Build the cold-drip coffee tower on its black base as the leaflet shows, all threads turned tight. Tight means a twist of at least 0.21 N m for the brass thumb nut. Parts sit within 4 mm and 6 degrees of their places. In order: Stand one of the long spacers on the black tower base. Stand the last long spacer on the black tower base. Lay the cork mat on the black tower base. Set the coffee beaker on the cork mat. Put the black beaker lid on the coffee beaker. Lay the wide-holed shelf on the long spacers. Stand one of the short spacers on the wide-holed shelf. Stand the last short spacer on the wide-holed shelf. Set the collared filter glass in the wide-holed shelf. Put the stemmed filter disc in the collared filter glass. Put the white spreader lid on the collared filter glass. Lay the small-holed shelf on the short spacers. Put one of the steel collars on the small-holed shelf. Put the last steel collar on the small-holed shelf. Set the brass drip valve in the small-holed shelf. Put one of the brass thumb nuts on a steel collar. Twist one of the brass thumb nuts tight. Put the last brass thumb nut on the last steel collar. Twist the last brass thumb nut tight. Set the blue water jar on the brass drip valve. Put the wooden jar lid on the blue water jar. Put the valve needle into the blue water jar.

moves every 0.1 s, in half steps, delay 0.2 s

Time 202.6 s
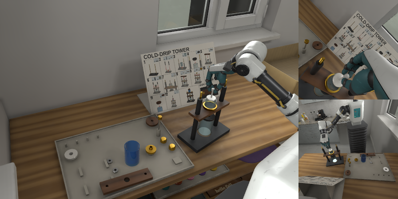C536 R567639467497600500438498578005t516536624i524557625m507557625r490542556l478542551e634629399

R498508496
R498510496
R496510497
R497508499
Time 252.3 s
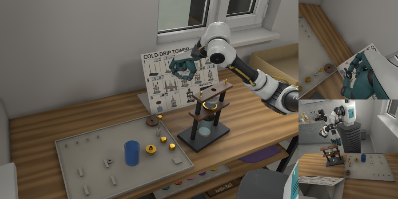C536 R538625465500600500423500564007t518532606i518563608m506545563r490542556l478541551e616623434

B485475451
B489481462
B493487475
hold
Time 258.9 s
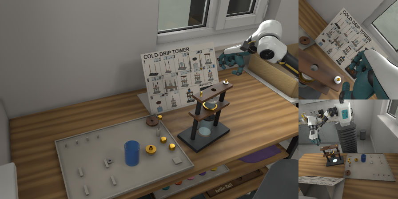C536 R582626480500600500437500578019t517523606i517571608m506543574r490540566l479539560e662619435

B502503504
B506512517
B512524535
B517534550
R480496494501500497500 B521541560
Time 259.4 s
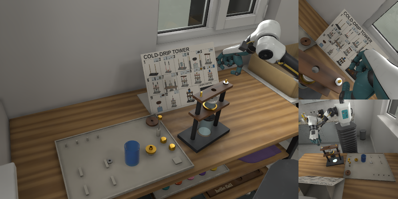C536 R579626479499600500436500577019t517523606i517571608m506543574r490540566l479539560e658619435

B521544563
B520542561
B517534550
B512524536
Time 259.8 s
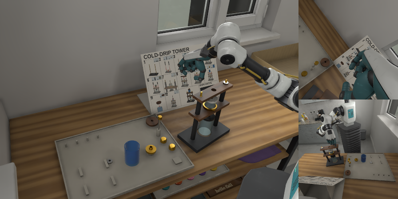C536 R536625463500600500424500565019t517523606i517571608m506543574r490540566l479539560e622620434

B506511517
hold
hold
hold
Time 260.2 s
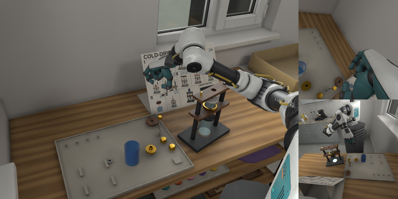C536 R510625449501600501417500556019t517523606i517571608m506543574r490540566l479539560e601618431

hold
hold
hold
hold
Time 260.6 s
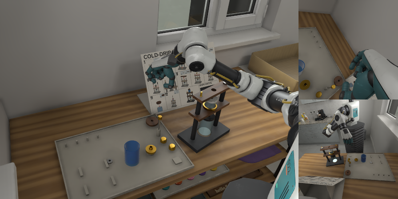C536 R512626451500600500417500556019t517523606i517571608m506543574r490540566l479539560e600619431

hold
hold
hold
R483514488500502500500i500499499
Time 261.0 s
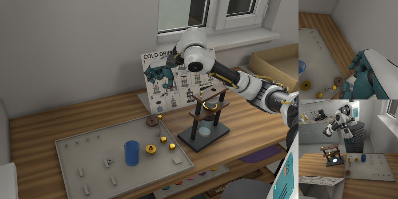C536 R511626450500600500417500556019t517523606i517571608m506543574r490540566l479539560e600619430

R468534480500506500500t500503500i500497499l500500499
R453554471500508500500t500501500i500499500l501500500
R447560468502508499500t500503499i500498499l500500499
R443570463502510499500t500499500i500501500l500500501
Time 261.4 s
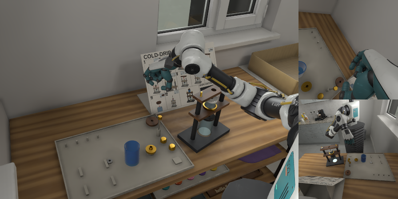C536 R510627449500600500418500557018t517523606i517570608m506543574r490540566l479539560e593628425

R438578459502512499500t500499500
R435584456502512499500i500501501
R433586457502512499500
R431586458500512500500
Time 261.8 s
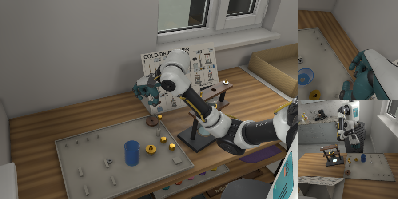C536 R498642442499600500422500563017t517525606i517570607m506543574r490540566l478539560e572647404

R431586458500512500500
R433586457502512499500
R433586457502512499500
R436586458501512502500
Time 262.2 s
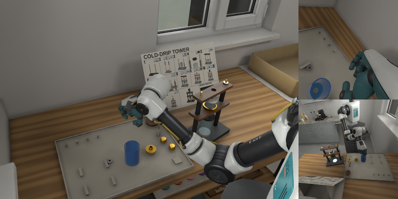C536 R485659435500600499428500569017t517524606i517570608m506543574r490540566l478539560e559653382

R436588459501512502500
R448590465501512502500
R461590474501510502500
R479580483
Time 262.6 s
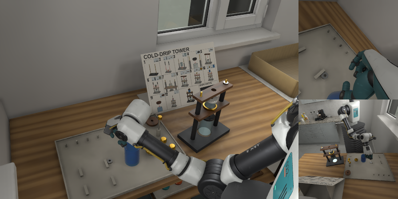C536 R472677427500600499434501575017t517524606i517570608m506543574r490540566l478539560e552653369

R492564493501504502500
R499540498
R502518499
hold
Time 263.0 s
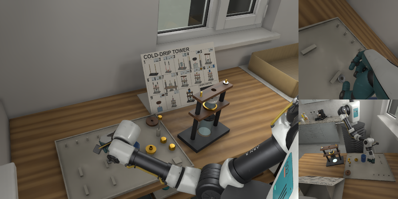C536 R466693423500600500437500578017t517524606i517570608m506543574r490540566l478539560e551653365

hold
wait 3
R504496498
hold
hold
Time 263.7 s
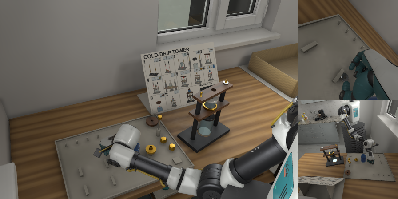C536 R466696423499600500438500578017t517524606i517570608m506543574r490540566l478539560e551653365

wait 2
R502500499502500499500
R502504499
R501506497
R501508497499500498500
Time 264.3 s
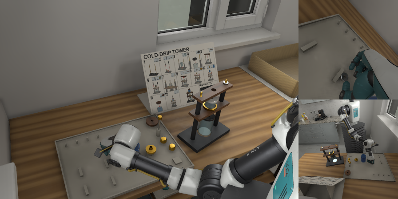C536 R466696424500600500438500578017t517524606i517570608m506543574r490540566l478539560e552654365

R501508497
R499506498
R501506497
R501506497
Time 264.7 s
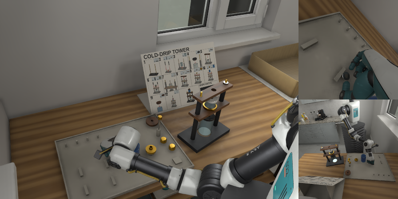C536 R466698424501600500438500578017t517524606i517570608m506543574r490540566l478539560e551653365

R502506499
R502506499
hold
R501500497
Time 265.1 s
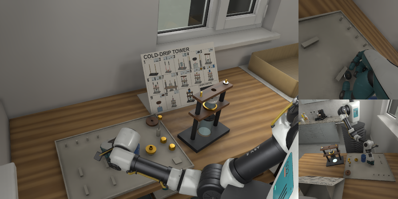C536 R466700423501600500438501578017t517524606i517570608m506543574r490540566l478539560e552653365

hold
Rt501511500i501488500
hold
Rt501510500i501493500
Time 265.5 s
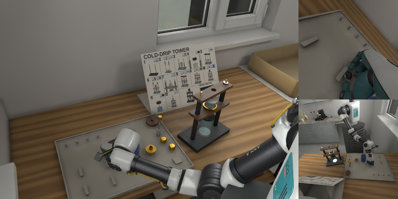C536 R466701424500600500438500578017t517524606i517569608m506543574r490540566l478539560e552654366

Rt500499500i500500499
Rt500498498i501497498m500500499r500501499l500500498
Rt500500497i501494497m500500497r500500497l501500497
Rt500502498
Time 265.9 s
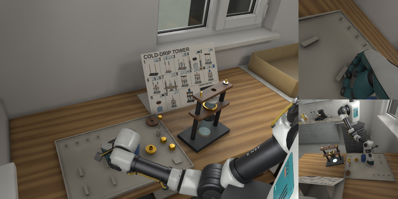C536 R466701424500600500438500578007t517530607i518563608m506543574r490540566l478539560e552653366

Rt501506498i501494498m500500497r500500497l501501497
Rm500500497r500500497
Rm500500497l501501498
Rt500504498m500500497r500500497l500500498
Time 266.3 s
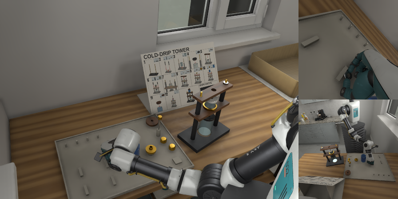C536 R466701424501600500438500578007t518530606i518561607m506543570r490540562l479539556e552654366

R499494498m500500497l500500498
R499478498
R502456499i501493497m500500497r500501498l500501498
R511426504501498502500
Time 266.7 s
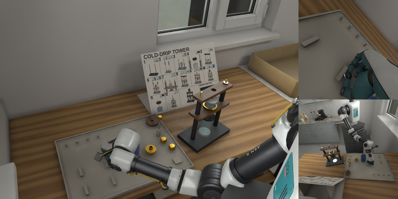C536 R467701424501600500438501578007t518531606i518562608m506543566r490540559l479540554e552654365

R523408511500494500500
R540396523500492500500m500501499r500501499l500501499
R550394531500492500500
R559396536500492500500
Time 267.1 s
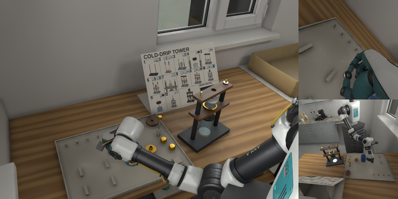C536 R469687425500600500436500577007t518531606i518562608m506543564r490541557l478541552e552654366

R563398539501490497500m500501500r499501499
R565398538499490498500
R564398541500492500500
R563398539500492500500
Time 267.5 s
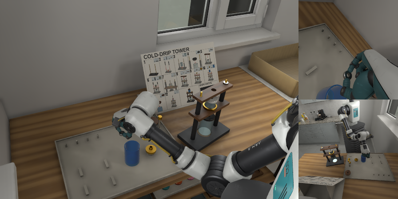C536 R479670432500600500432500573007t518531606i518562608m506544563r490542556l478542551e557654375

R563398539499492498500
R565398538499492498500
R563400539500492500500
R562402537500492500500
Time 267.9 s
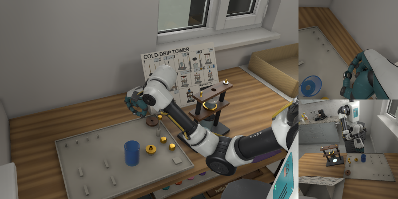C536 R492648441500600500427500569007t518531606i518562608m506545563r490542556l478542551e563651391

R558408534500492500500
R549420528500492500500
R535438519
R518464509
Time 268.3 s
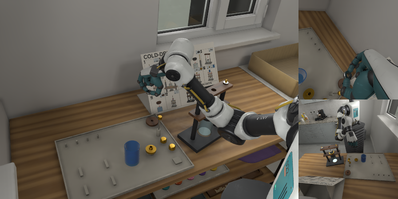C536 R504630448500600501424499565007t518531606i518562608m506545563r490542556l478542551e576640414

R505484502
hold
hold
hold
